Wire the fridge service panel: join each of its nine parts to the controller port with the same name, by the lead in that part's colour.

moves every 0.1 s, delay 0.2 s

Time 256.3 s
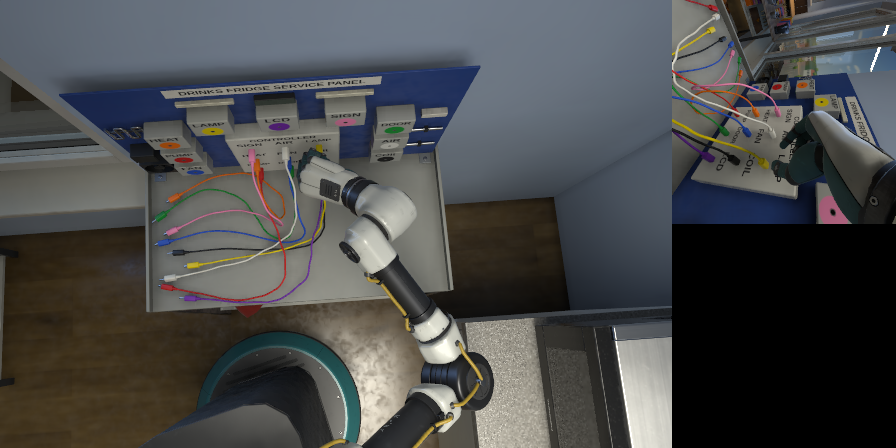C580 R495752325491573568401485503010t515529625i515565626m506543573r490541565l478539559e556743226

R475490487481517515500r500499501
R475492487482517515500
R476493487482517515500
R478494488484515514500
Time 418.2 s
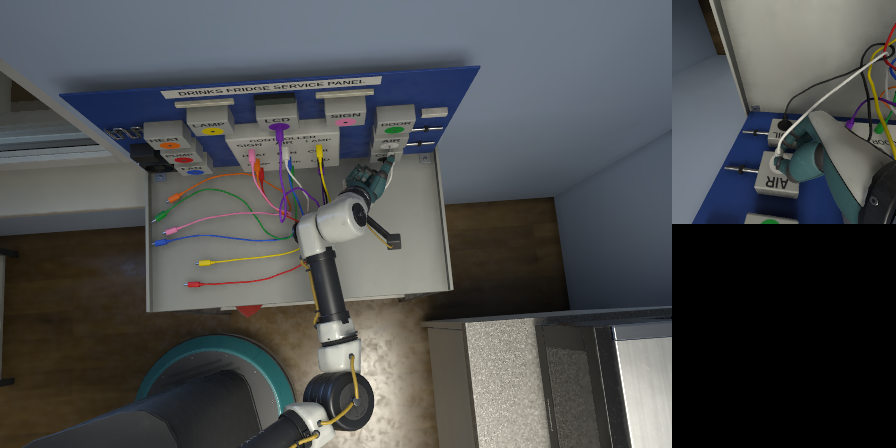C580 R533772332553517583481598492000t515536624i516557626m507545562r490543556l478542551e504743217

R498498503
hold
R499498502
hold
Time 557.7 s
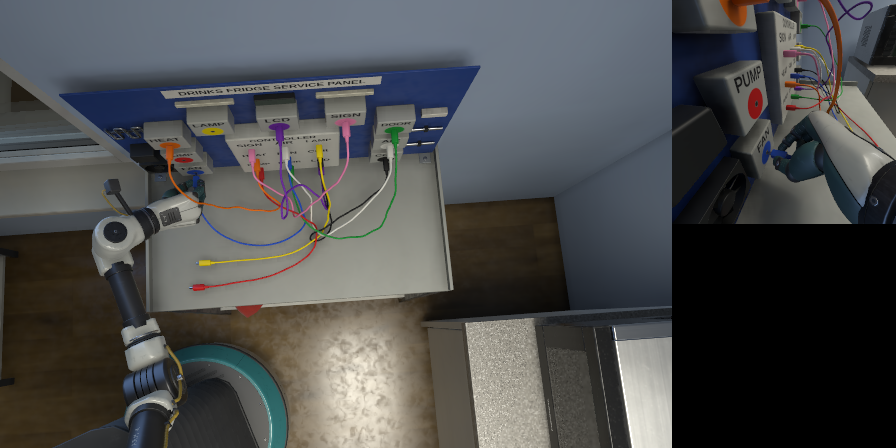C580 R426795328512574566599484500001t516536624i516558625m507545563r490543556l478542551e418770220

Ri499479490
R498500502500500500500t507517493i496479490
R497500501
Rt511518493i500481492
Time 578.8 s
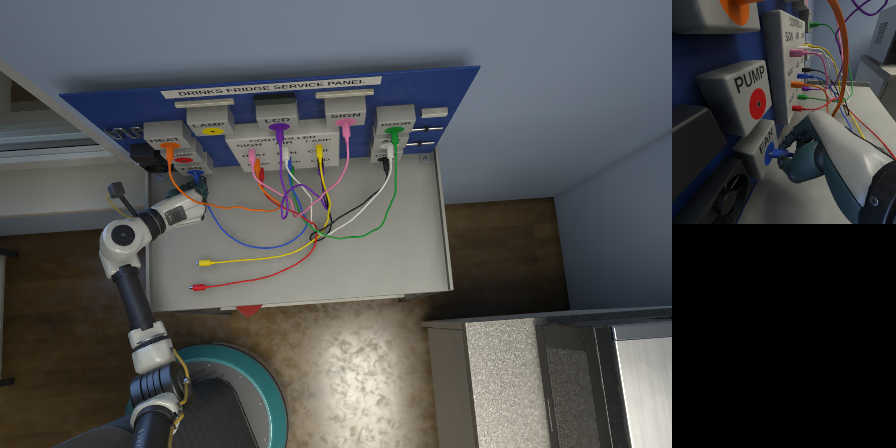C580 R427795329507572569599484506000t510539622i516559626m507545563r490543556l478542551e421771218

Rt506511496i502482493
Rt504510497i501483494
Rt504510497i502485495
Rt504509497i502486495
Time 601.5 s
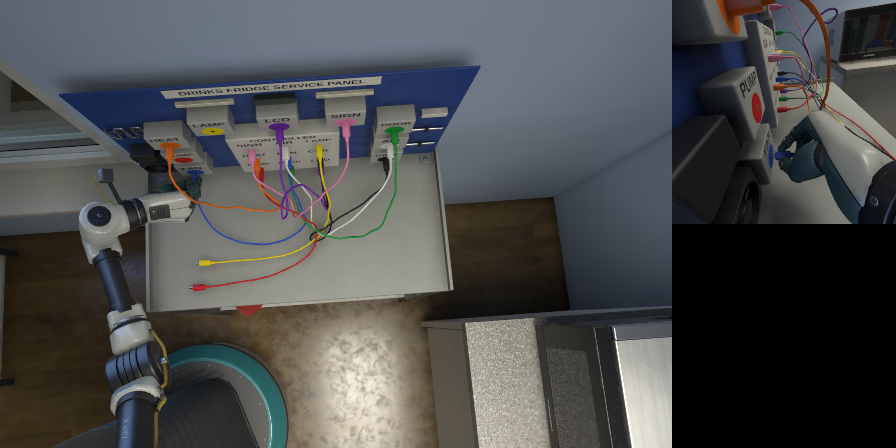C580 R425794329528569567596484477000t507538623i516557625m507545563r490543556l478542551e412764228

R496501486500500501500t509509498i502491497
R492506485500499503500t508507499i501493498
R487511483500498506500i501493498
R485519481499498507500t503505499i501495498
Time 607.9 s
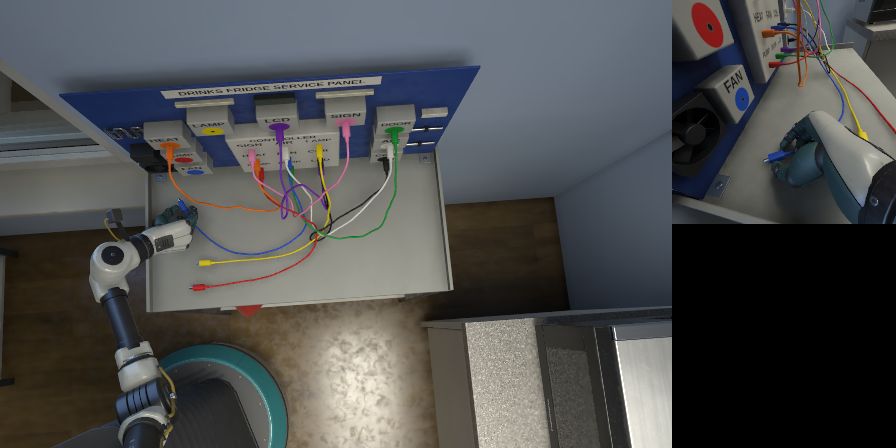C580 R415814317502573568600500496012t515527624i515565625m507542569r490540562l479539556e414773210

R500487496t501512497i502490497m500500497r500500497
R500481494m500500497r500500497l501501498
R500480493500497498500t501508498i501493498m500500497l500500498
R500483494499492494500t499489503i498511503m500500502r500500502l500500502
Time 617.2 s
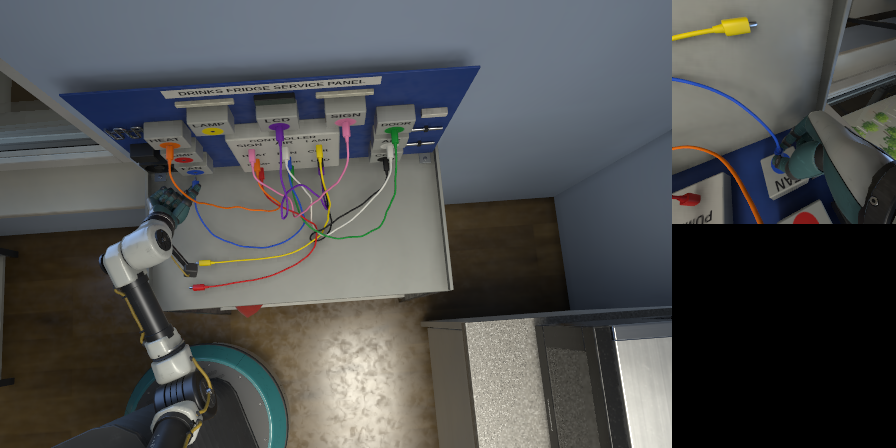C580 R425796325548536580437578503001t517536625i516559626m507546562r490543556l478542550e431774213

R499498500
hold
hold
hold
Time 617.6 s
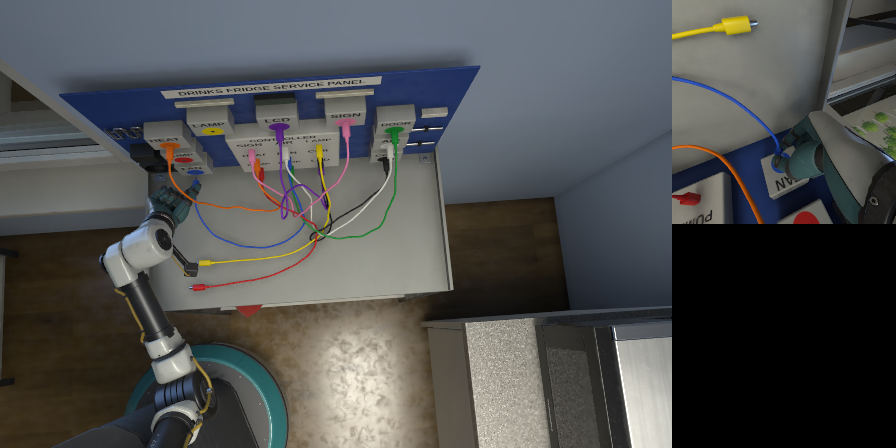C580 R425796325548536580437578503001t517536625i516559626m507546562r490543556l478542550e432774213

R501497500500495500500
R501496501500492500500
R501497502500493500500
R500498502
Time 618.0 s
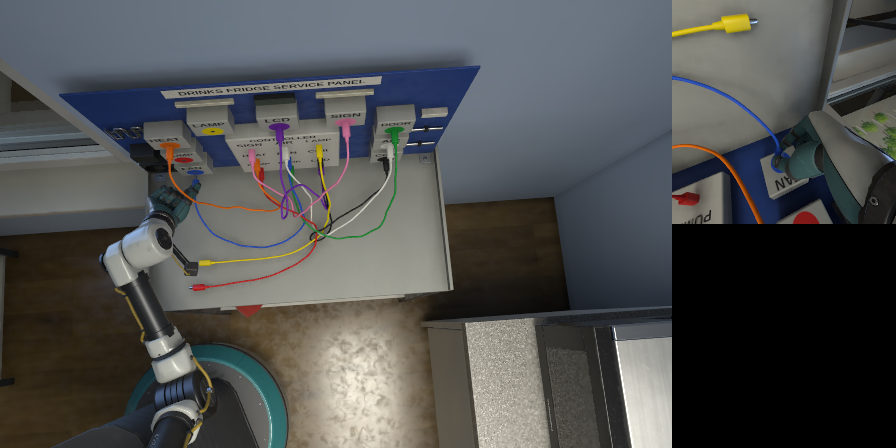C580 R425796325546536581437578502001t517536625i516559626m507546562r490543556l478542550e432774214

R500498502
R499498502t499512496
R499499503
R499498504
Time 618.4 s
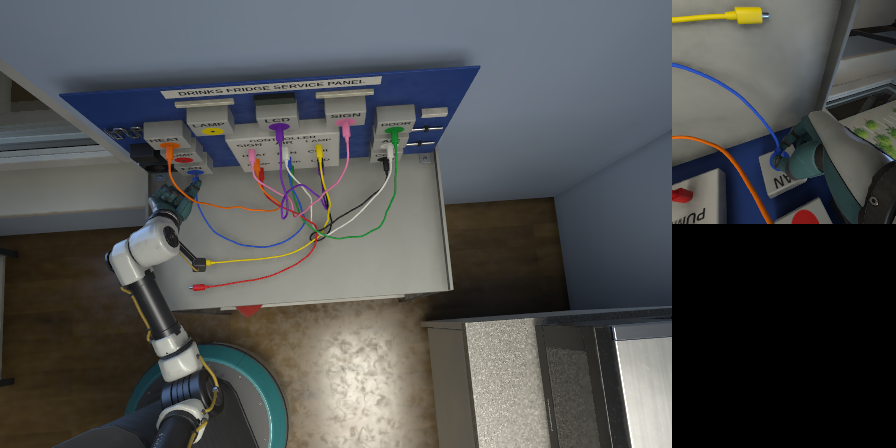C580 R426795327541536584437578498001t517536625i516559626m507546562r490543556l478542550e435774214

R499498503
R499498503t499515495i502484495
Rt500517493i503482493
Rt500519492i504479492
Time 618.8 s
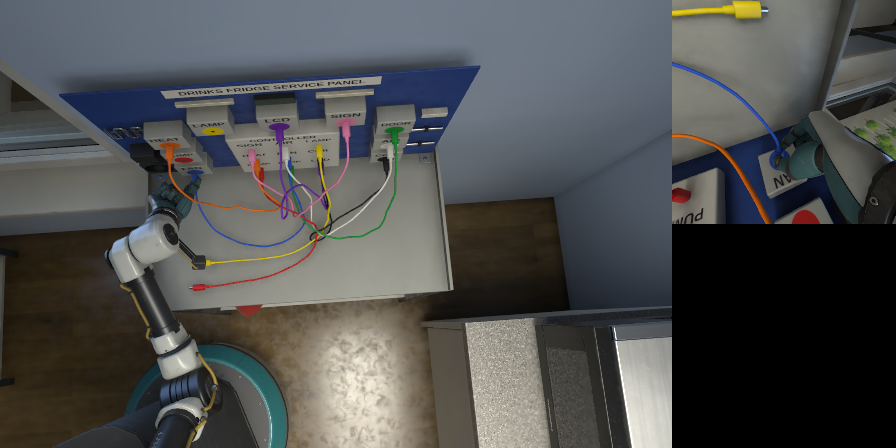C580 R426795328541536583437578498001t517537625i516559626m507546562r490543556l478542550e434773215

Rt500522491i504477490
Rt500523490i503474488
Rt501524490i500473487
hold
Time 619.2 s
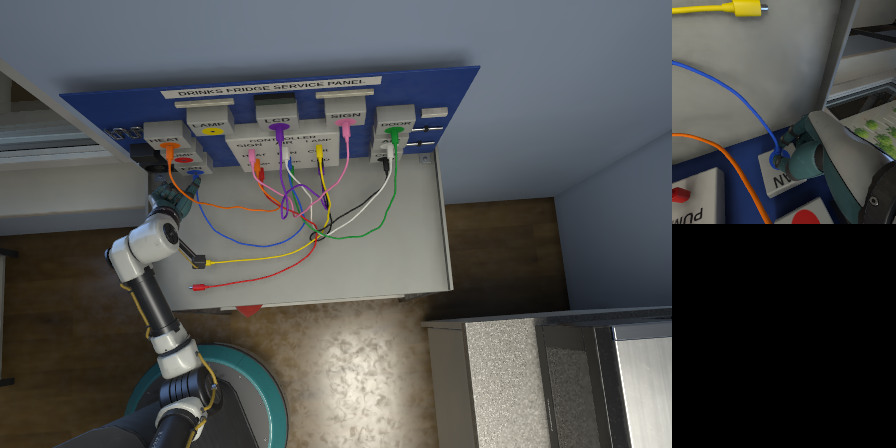C580 R426795328541536584437578498000t517538624i521559626m507546562r490543556l478542550e434773216

hold
hold
R499496503t503525489
R499496504i505472487
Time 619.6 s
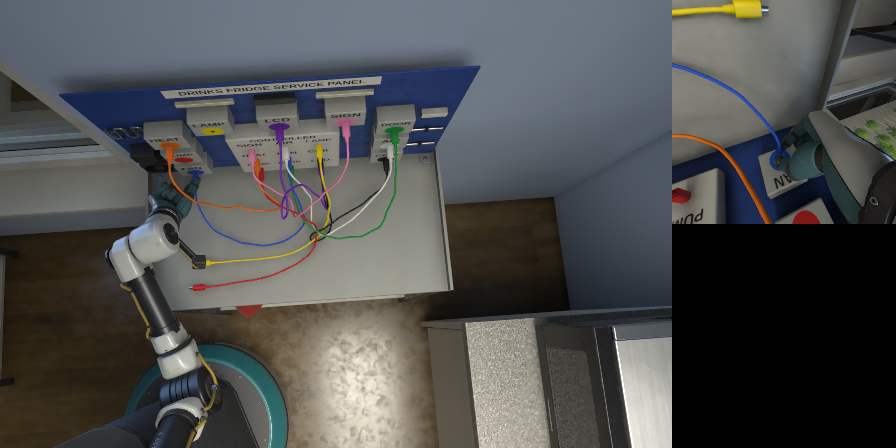C580 R426795328541536583437578498000t515537624i516559626m507546562r490543556l478542550e434773216

R499496505
R499496507
hold
hold
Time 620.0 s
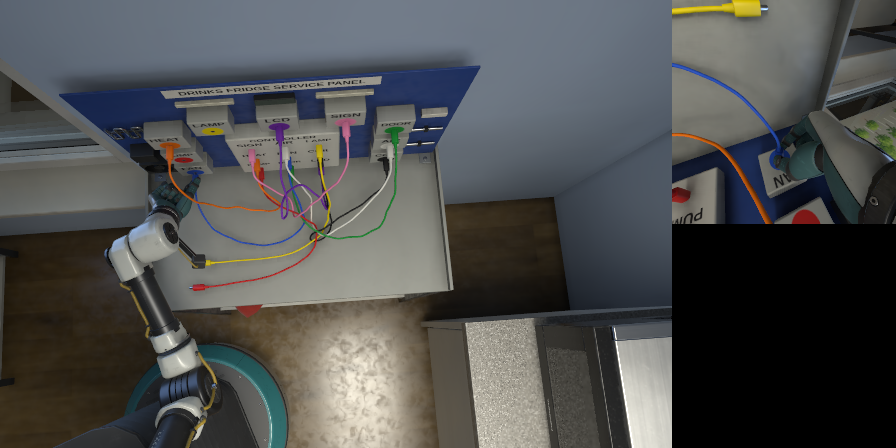C580 R426795328541537583437578497000t516538624i516559626m507546562r490543556l478542550e434773216

hold
R499497506
R499497507
R499497508
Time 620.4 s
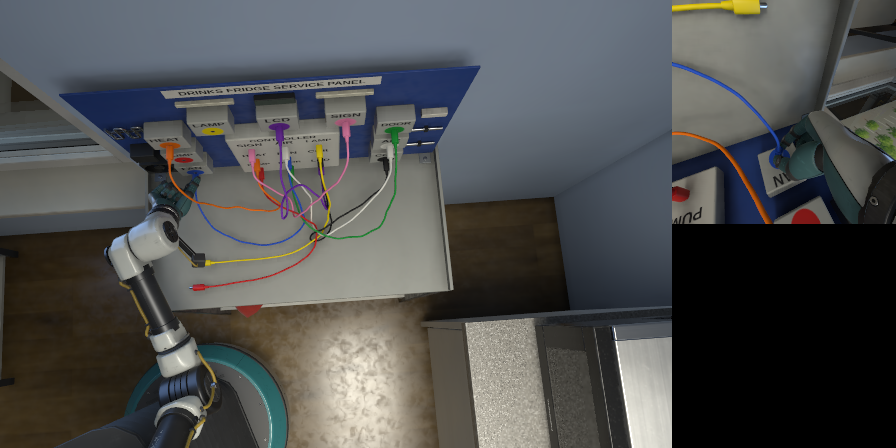C580 R426795328542537583437577497000t516538624i517559626m507546562r490543556l478542550e434773217

R499496509
R499496511
R499496512
R500497511
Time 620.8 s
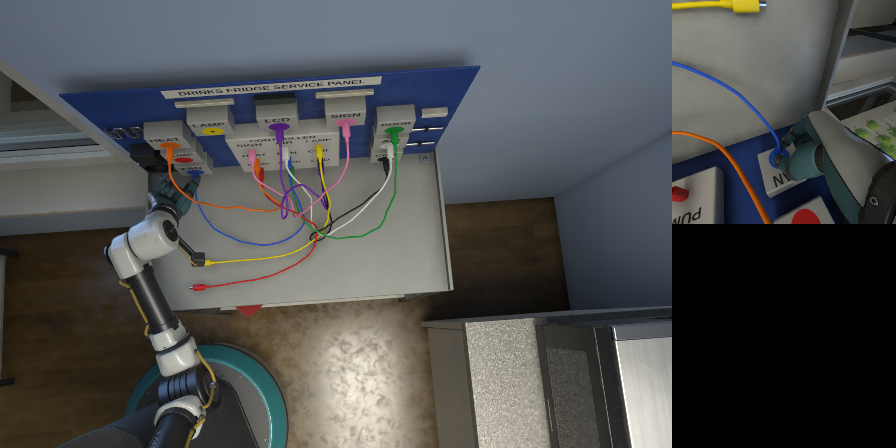C580 R425795329542537583437577497000t517538624i517559626m507546562r490543556l478542550e434773217

R501498509
hold
hold
R500497507
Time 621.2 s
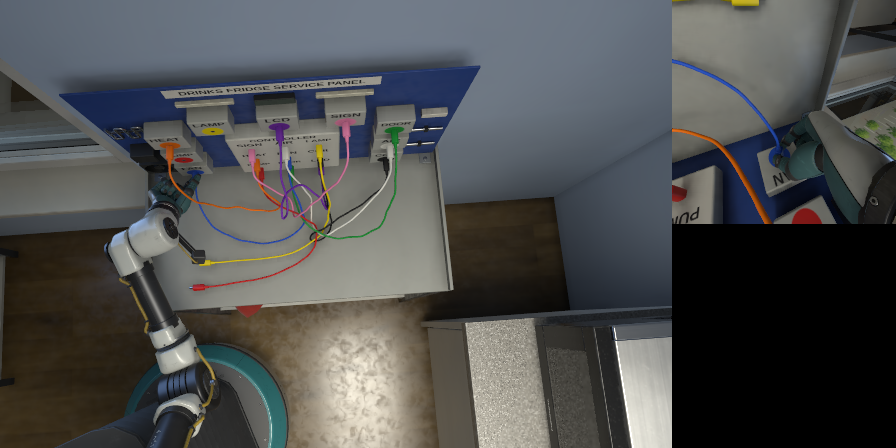C580 R425795330541537583437577497000t518538624i517559626m507546562r490543556l478542550e434772218

R500497506
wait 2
Rt502529486i505468484m500499501
R501497507t503534483i506464480
R501497509t503535482i507463479
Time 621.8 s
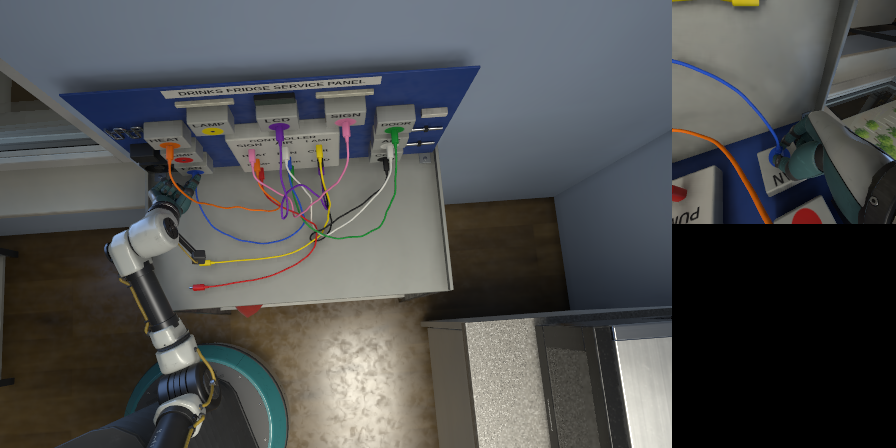C580 R425795330541537583437577497000t518538624i517559626m507546562r490543556l478542550e434772218

R501497510i507463479
R500496510
R499495510
R498495510
R498495509
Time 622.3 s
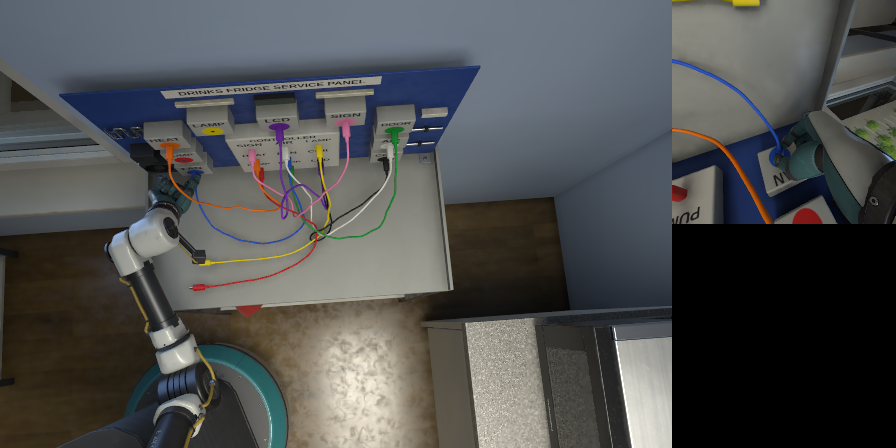C580 R426795330541537583437577497000t517538624i516559626m507545563r490543556l478542550e434772219

R499495508
R500496507
hold
hold
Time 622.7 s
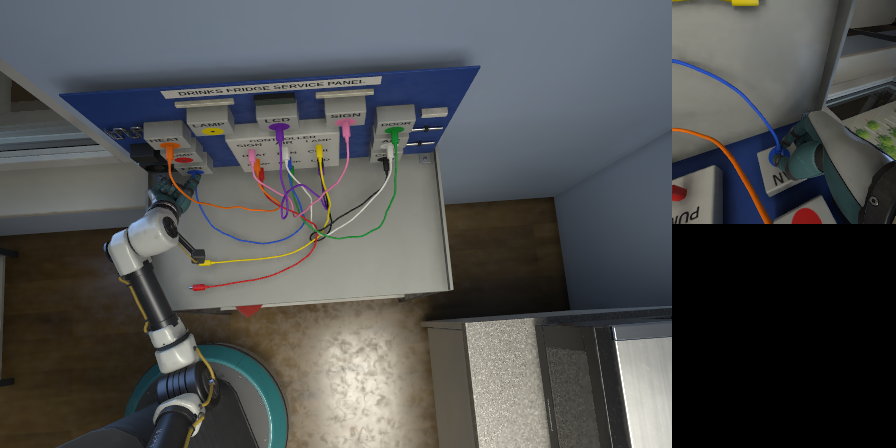C580 R425795330542537583437577497000t518538624i517559626m507545563r490543556l478542550e433772219

R499497503
R499498499
R499498497
R499498495
R499498495
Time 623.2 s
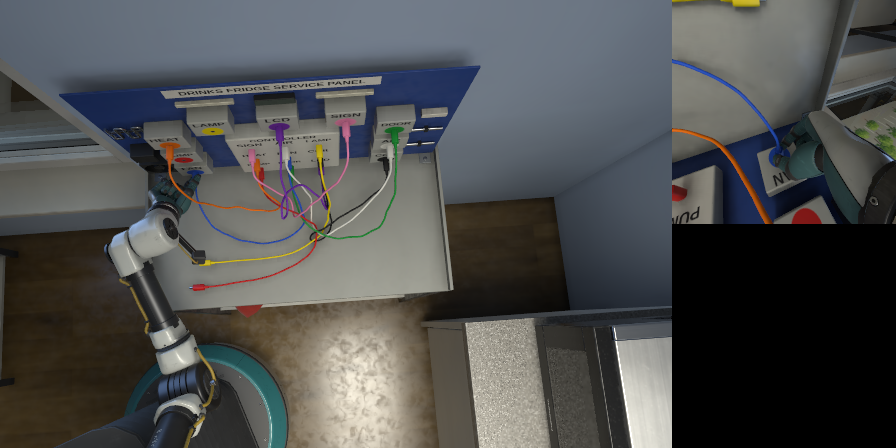C580 R425795330541537583437577497000t517538624i516559626m507545563r490543556l478542550e434772218

Rt503532484i506466482
Rt504535481i507463479
hold
hold
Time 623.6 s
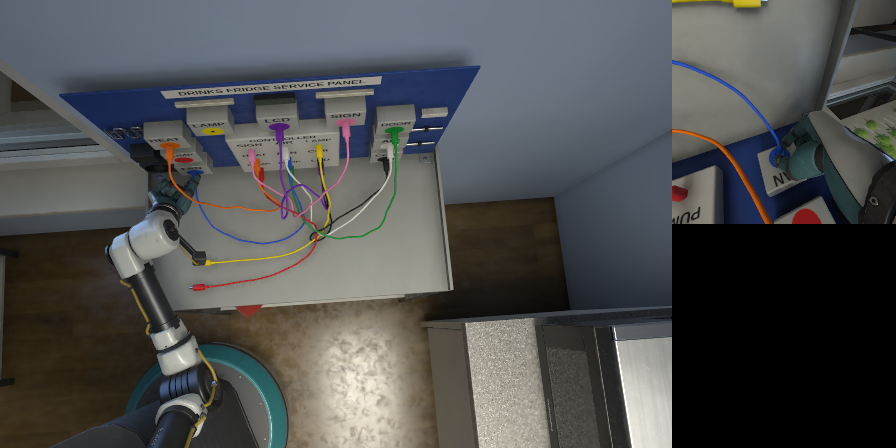C580 R426795330541536584437578498000t516538624i516559626m507545563r490543556l478542550e434773217

R499498497t502519493i503480492
R498498499t500499500i500499500
Rt500498500i500502500
R498497499t500496500i500504500
R496495496t500493500i500506499m500500502r500499502l500499501
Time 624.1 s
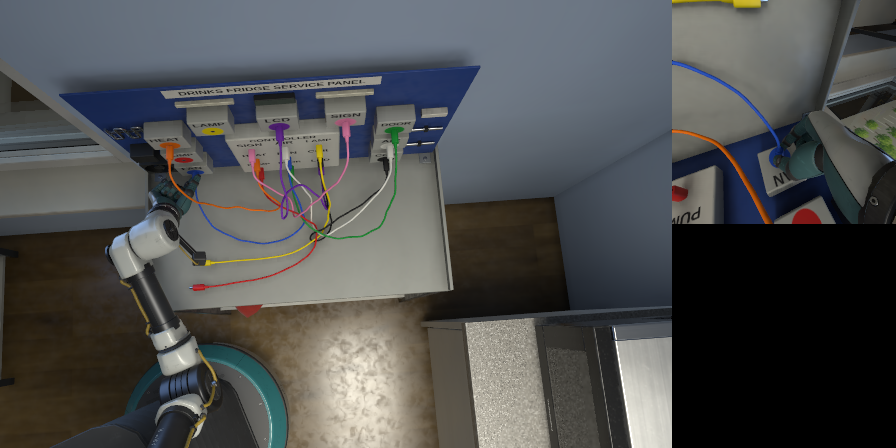C580 R426795330541536584437578498000t516537624i515560626m507545563r490543556l478542550e434773217

R493493492t499493500i499505499m500497504r500497503l501498505
R489490488t499496500i499502499m500499507r500499505l500499504
R487488484m500500504r500499504l501498504
R488488479498497501500i500498500m500500503r500501505l500499504
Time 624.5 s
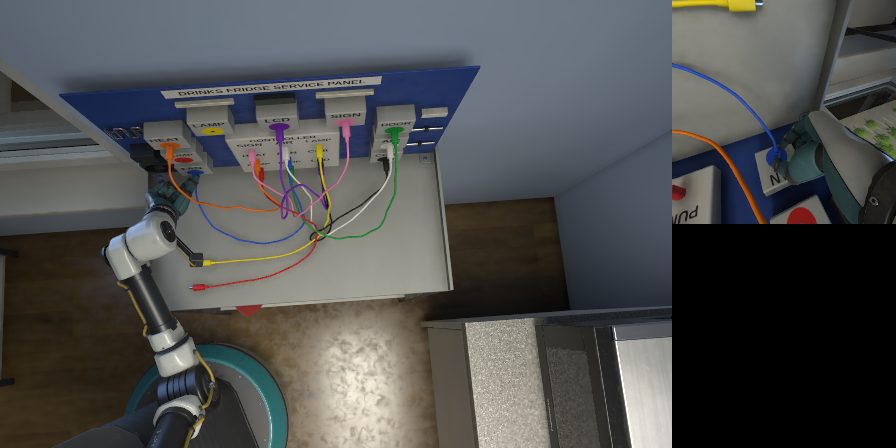C580 R424794328541536584437577498009t516530624i516565625m507544565r490542557l478541552e433773216

R492489473496493503500m499500502r500499505l501499504
R495490467494488506500r500499504l500500503
R498491461491484508500m500500502r500500502
R501493458489481509500m500500502r500500501l500500501
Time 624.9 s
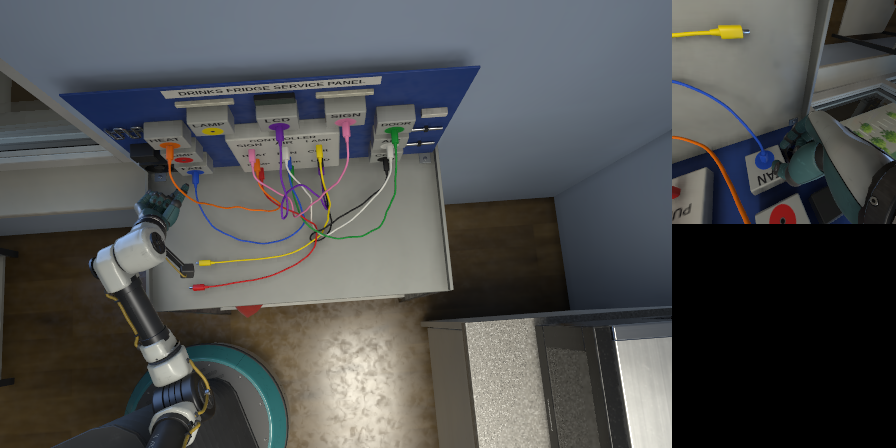C580 R419790321537539584436576493010t515529624i515565625m507543570r490541563l478539558e431775212

R502495456488478510500m500500502
R504498457487477511500m500500502
R505501459486476512500
R506503461485476512500m500501502
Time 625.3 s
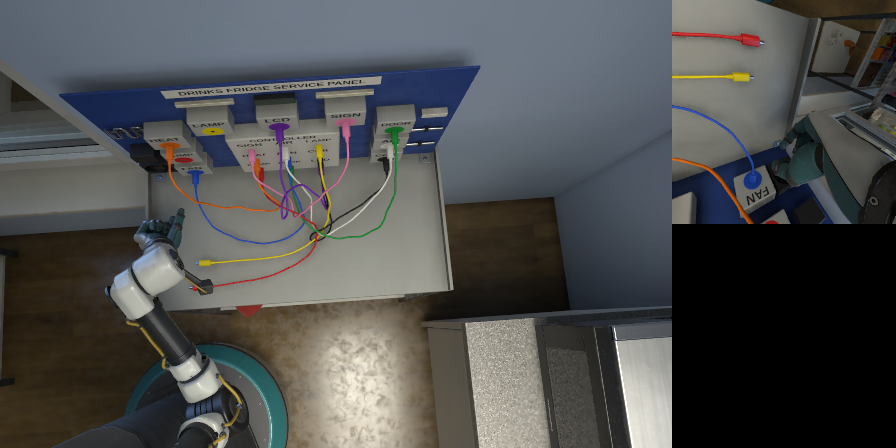C580 R418788307515551585432568472010t515529624i515565625m506543572r490541565l478539559e451775206

R506505464485476512500
R507507466486476511500
R509509469486477512500
R510511473486478512500
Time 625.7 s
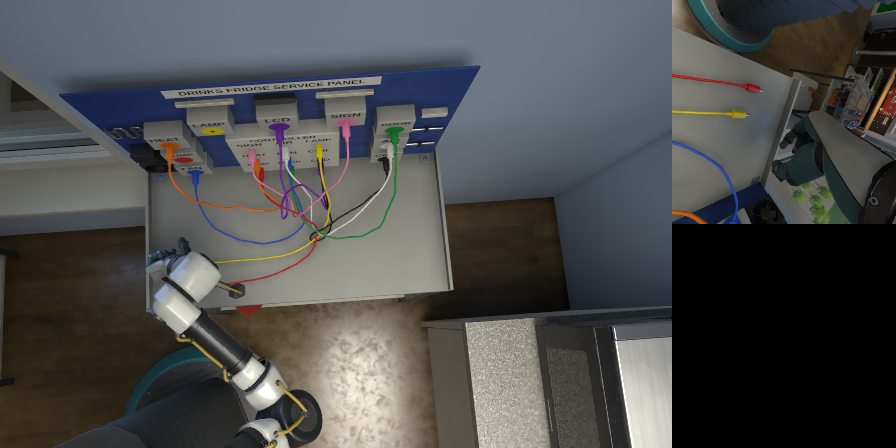C580 R420790291481565573438550440010t515529624i515565625m507543573r490540566l478539559e485757207

R511512476486477512500
R512516480486477511500
R512518484487478511500
R511521490488481510500
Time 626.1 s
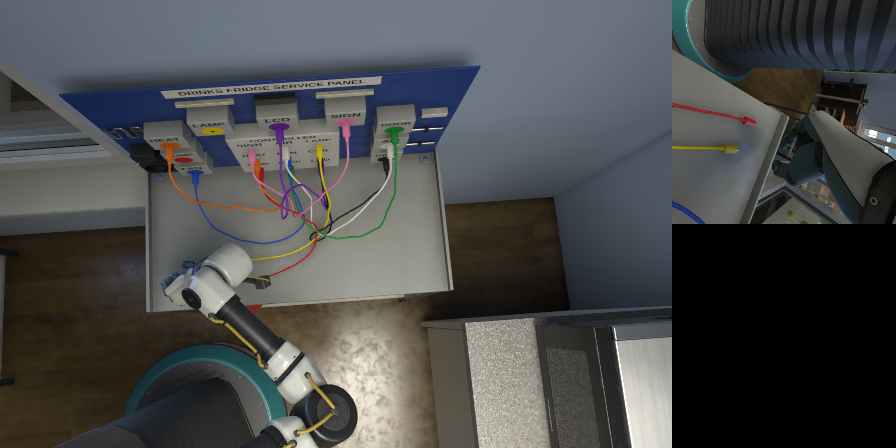C580 R423795276447571546458525413010t515529624i515564625m506543574r490540566l478539559e498741211

R509521495490484508500
R507519500493488506500
R505515503495492503500
R503510503497495501500
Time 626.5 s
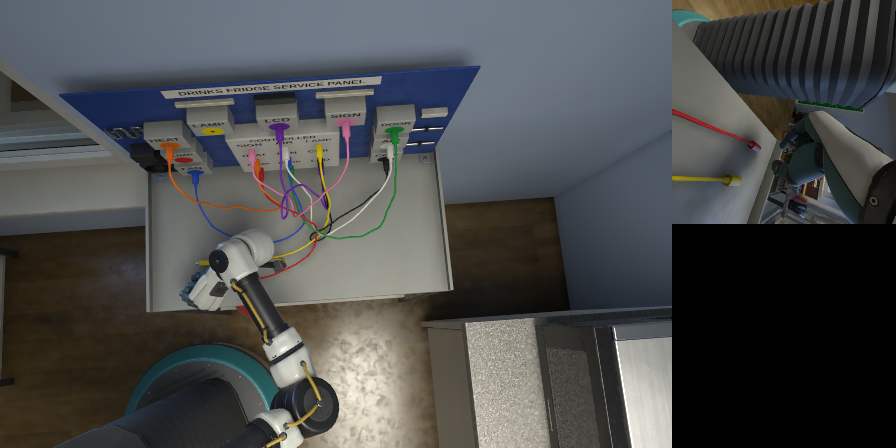C580 R427803271429568518481506402010t515529624i515564625m506543574r490540566l478539559e488751214

R501504501499498500500
hold
R500499499500500500500
hold
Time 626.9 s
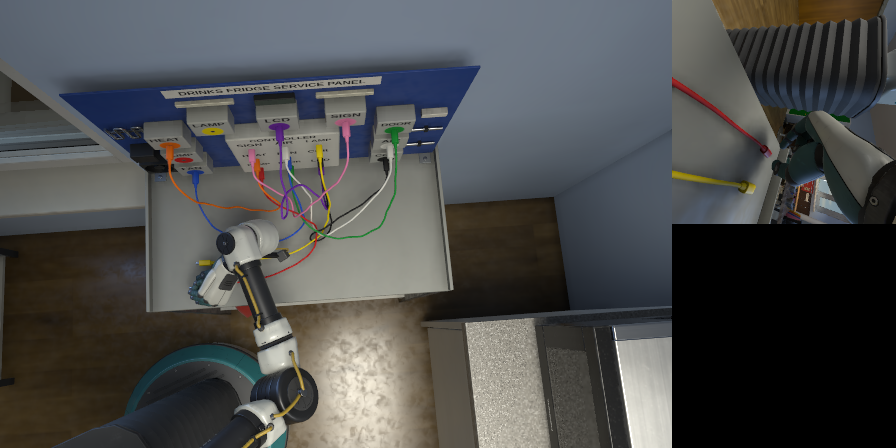C580 R428808271425566509489501401010t515529624i515564625m506543574r490540566l478539559e480756217

R499499500
hold
hold
hold
R500504500500497500500
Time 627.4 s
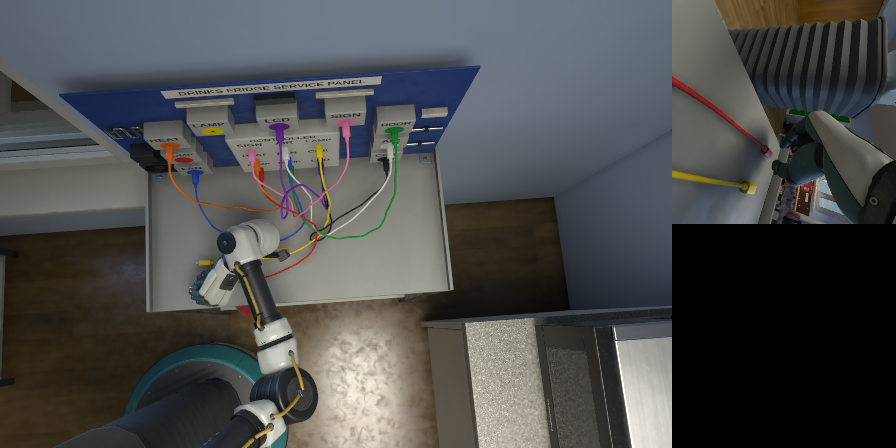C580 R428808271425565509489500401010t515529624i515564625m506543574r490540566l478539559e480756217

R499510501500494500500
R498515501
R498515500500497499500
R499511499500499499500
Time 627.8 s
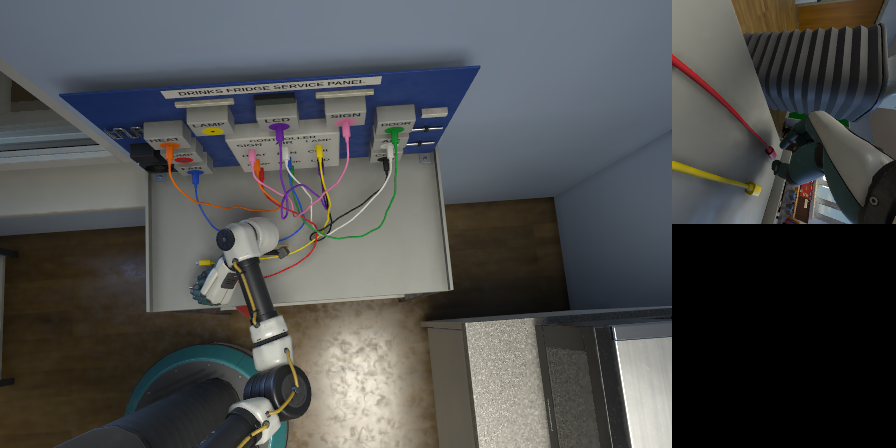C580 R428811271424565505494500400010t515529624i515564625m506543574r490540566l478539559e477758218

R500506499
hold
hold
Rt501504500i501496500
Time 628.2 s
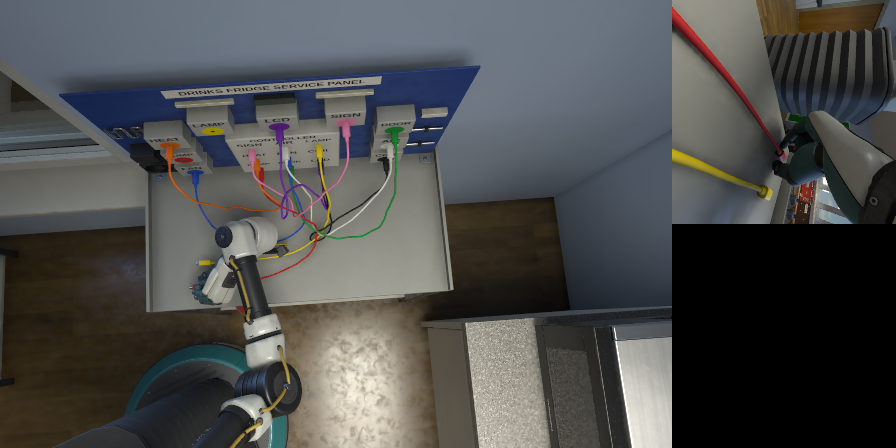C580 R428815272424565504495500400010t514529624i515565625m506543574r490540566l478539559e473760219

R500503500
Rt501505500
Rt501504500i501494500
Rt501504500
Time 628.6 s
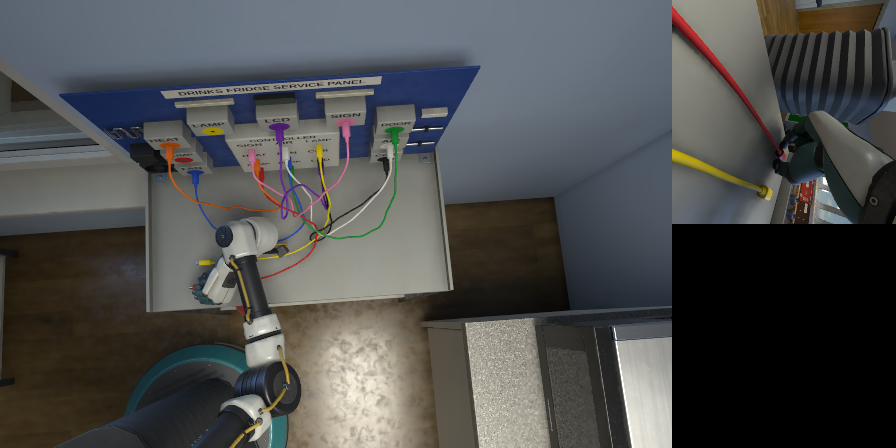C580 R428815272424565504495500400007t514532624i515564626m506543574r490540566l478539559e472760220

Rt501504500i501493500
Rt500504500i501491499
Rt500505500i501490499
Rt501504498i502490497
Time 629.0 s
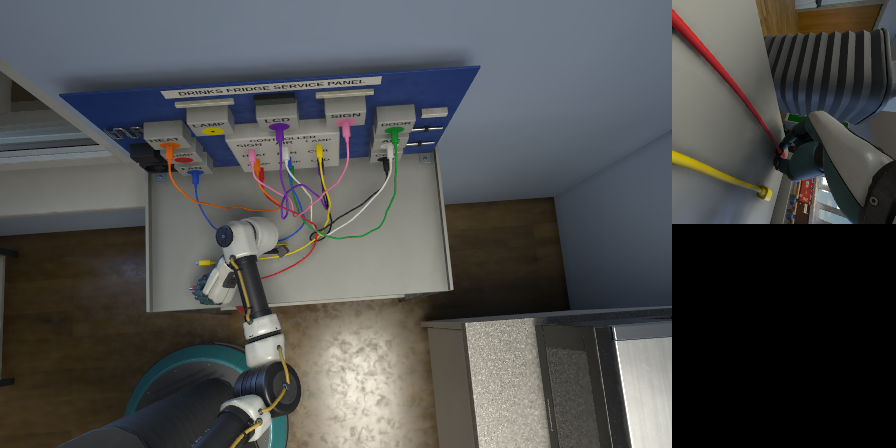C580 R428815271424565503496500400003t515536624i515563627m506544574r490540566l478539559e472760220

Rt502513495i504481493m500500497r500500498l500500498
Rt503522490i505472487r500500497l501500497
Rt503523490i506470486m500500497
Rt502521491m500500497r500500497l501501497
